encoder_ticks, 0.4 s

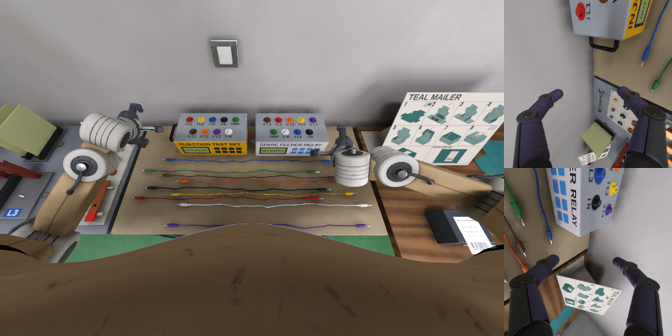R joints 35 46 -68 126 -24 -97 97, 416 -294 194, 72 -31 -62, 66 3 75, 84, tips 0 -54 146, 0 47 146. L joints 8 33 -18 122 4 -84 29, 469 373 225, 69 27 -67, -70 1 -71, 86, tips 0 55 146, 0 -47 147. Torso joints 672. Base. Head 0 63. Camera 78 0 671, 45 0 -89, 0 -100 0
2449,2569,1276,3487,1775,941,3149,84,0,-54,146,0,47,146,2139,2419,1848,3434,2095,1095,2374,86,0,55,146,0,-47,147,672,0,0,2048,2048,2764

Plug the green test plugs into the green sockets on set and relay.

2373,2488,1332,3412,1834,892,3018,55,0,-41,141,0,28,130,2147,2368,1879,3343,2070,1043,2308,56,0,42,142,0,-28,131,672,0,0,2048,2046,2763
